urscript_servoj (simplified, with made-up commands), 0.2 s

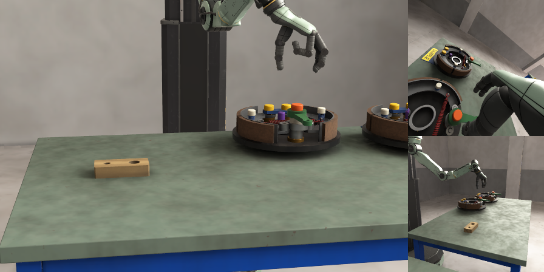R joints -20 45 72 32 -96 -52, 675 346 1079, 0 0 -100, 14 99 0, 80, tips 20 7 149, 31 105 150, 8 106 149, -13 49 80. Torso joints 734. Base. Camera 2466 185 1349, -96 -5 -26, -6 100 0
servoj([-0.3573, 0.7890, 1.2487, 0.5563, -1.6738, -0.9106])
rq_move(79)
set_thumb([0.020, 0.007, 0.149])
set_index([0.031, 0.105, 0.150])
set_middle([0.008, 0.106, 0.149])
set_ring([-0.013, 0.049, 0.080])
set_torso([0.734])
set_base([0.000, 0.000, 0.0000])

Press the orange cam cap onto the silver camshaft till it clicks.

halt
